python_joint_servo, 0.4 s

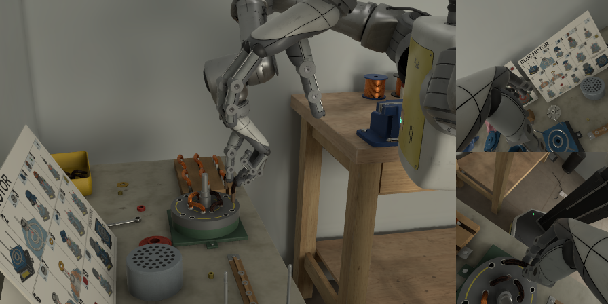R joints 102 38 -95 122 112 -69 -105, 469 -25 111, 34 12 -93, -88 -32 -36, 3, tips 17 39 135, 26 58 136, 7 59 135, -12 47 60. L joints 103 112 -63 135 -84 93 -111, 368 351 375, 0 0 -100, -92 -39 0, 104, tips 9 10 133, 25 -112 135, 6 -113 135, -11 -113 131. Torso joints 694. Base. Camera 321 1020 566, 15 -92 -35, -99 -16 0
right.servo_j([1.779, 0.662, -1.662, 2.137, 1.958, -1.212, -1.828])
right.gripper.move(0.003)
right.move_thumb(0.017, 0.039, 0.135)
right.move_index(0.026, 0.058, 0.136)
right.move_middle(0.007, 0.059, 0.135)
right.move_ring(-0.012, 0.047, 0.060)
left.servo_j([1.806, 1.962, -1.105, 2.364, -1.459, 1.620, -1.934])
left.gripper.move(0.104)
left.move_thumb(0.009, 0.010, 0.133)
left.move_index(0.025, -0.112, 0.135)
left.move_middle(0.006, -0.113, 0.135)
left.move_ring(-0.011, -0.113, 0.131)
torso.move(0.694)
base.move(0.000, 0.000, 0.000)

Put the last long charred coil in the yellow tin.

right.servo_j([1.796, 0.691, -1.635, 2.149, 1.984, -1.212, -1.804])
right.gripper.move(0.000)
right.move_thumb(0.017, 0.053, 0.129)
right.move_index(0.024, 0.051, 0.133)
right.move_middle(0.006, 0.054, 0.132)
left.servo_j([1.807, 1.962, -1.104, 2.365, -1.458, 1.621, -1.933])
